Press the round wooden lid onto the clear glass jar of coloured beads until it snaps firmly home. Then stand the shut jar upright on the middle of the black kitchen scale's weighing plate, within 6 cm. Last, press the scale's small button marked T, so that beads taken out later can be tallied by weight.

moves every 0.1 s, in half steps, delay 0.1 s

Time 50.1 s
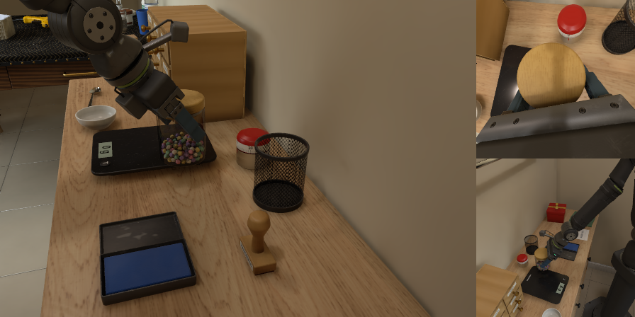C530 R478574405544581539567499426080

R458502566498484499500
R464508551500488500500
R476512532501492498500
R487516518
R494514508500498500500
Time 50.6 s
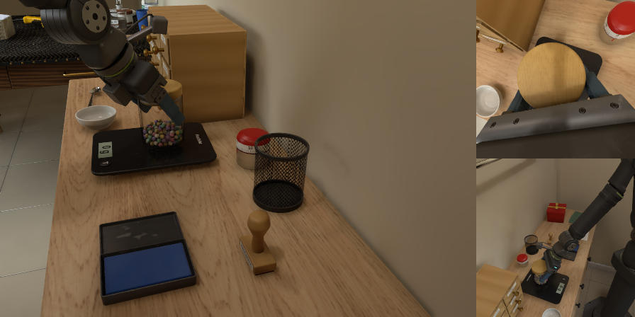C530 R468576421539581544576499435080

R499508502500500500518
R501506498
hold
hold
hold
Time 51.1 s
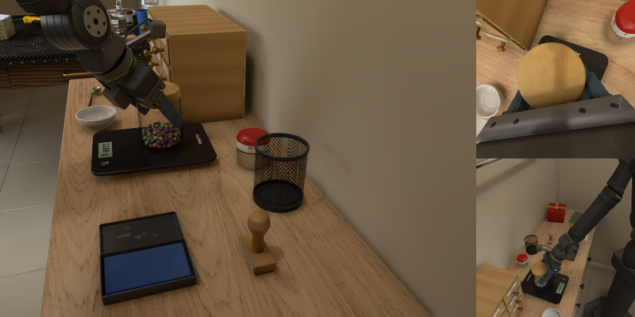C530 R467577422538581545577499436080

hold
hold
hold
hold
hold
